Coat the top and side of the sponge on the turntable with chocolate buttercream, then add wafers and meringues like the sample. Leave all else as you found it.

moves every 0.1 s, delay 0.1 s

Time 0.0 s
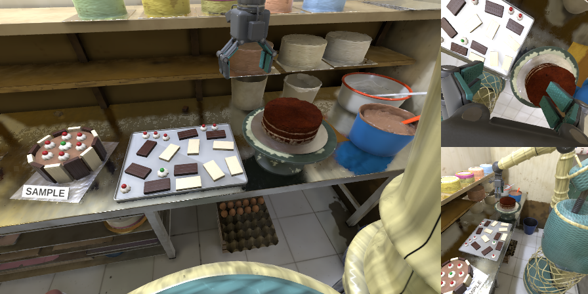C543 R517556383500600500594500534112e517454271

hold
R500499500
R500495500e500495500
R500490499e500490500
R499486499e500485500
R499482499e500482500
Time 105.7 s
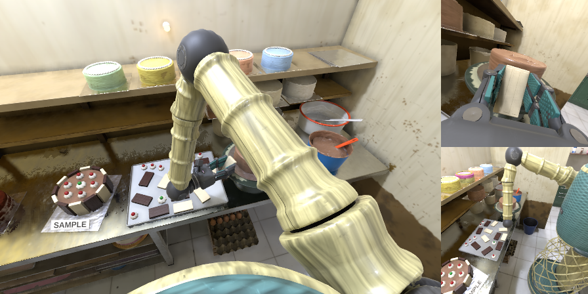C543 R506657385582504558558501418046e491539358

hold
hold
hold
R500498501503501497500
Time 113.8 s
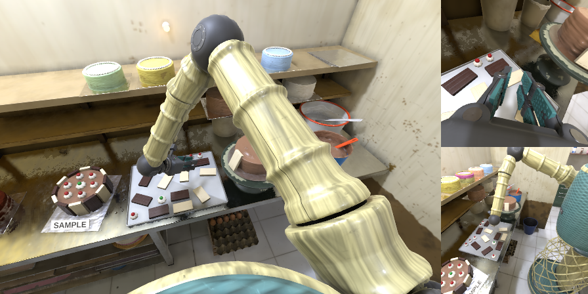C543 R465668398554559560575498434023e498533360

R530490488512509488500
R529490488511510488500
R529491487511510487500
R528491486510509486500
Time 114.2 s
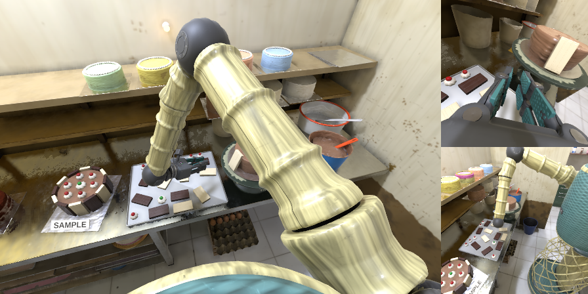C543 R478664393570539560565499424019e490534356

R527491484510509486497
R526491484510510487500
R525493484509509487500
R524496489507508489500
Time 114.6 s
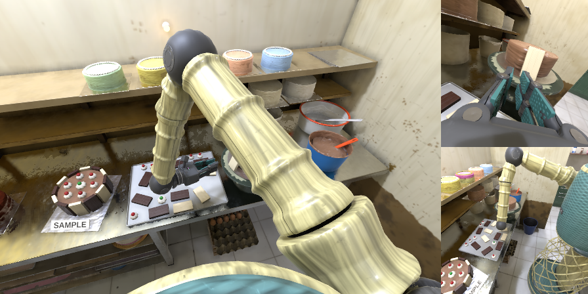C543 R491660387583516554555500416016e484539354

R522499495505506492500
R520502501502503495500
R517505504
R509503504
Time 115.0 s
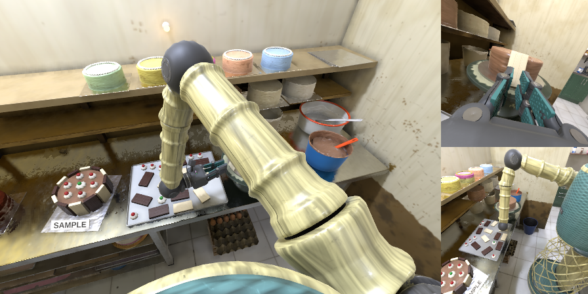C543 R501660385588501548548501412016e483544355

hold
hold
R500500499
hold
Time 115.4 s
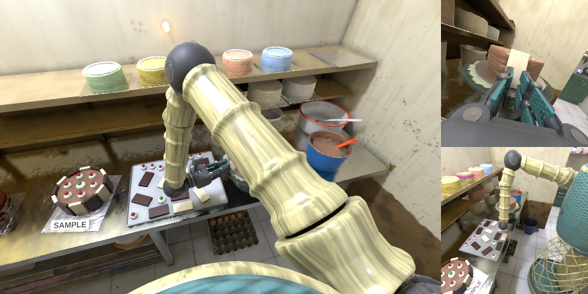C543 R504661386588501548548500412016e484544356

hold
hold
R502499501
R504499502
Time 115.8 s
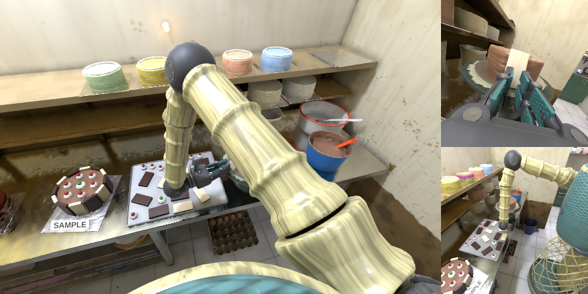C543 R504661386588501548548500412016e484544356

R505500503
R505500503501501500500
R504500502
R504500502500500500500
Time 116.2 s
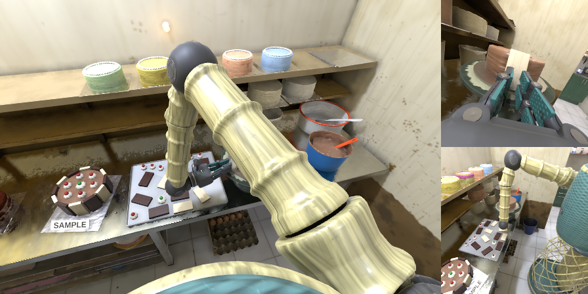C543 R506661387588501547547501412016e485544357

R505500502
R505499503
R505500503
R505500502
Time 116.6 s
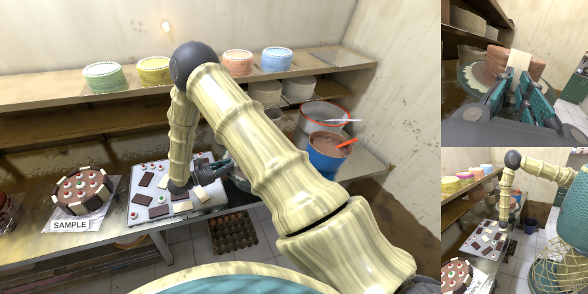C543 R508661389588501547547501412016e486544357

R505500502
R505499502
R505499502
R505500503500501500500
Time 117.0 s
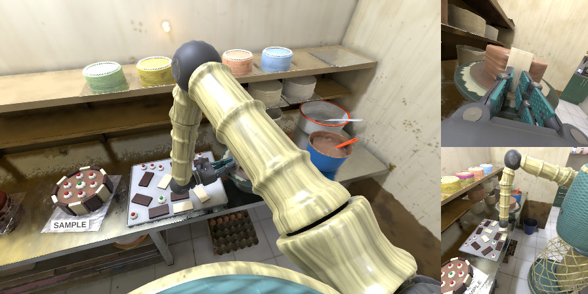C543 R510661390588501547547501412016e487544358

R504500502
hold
R500500500
hold
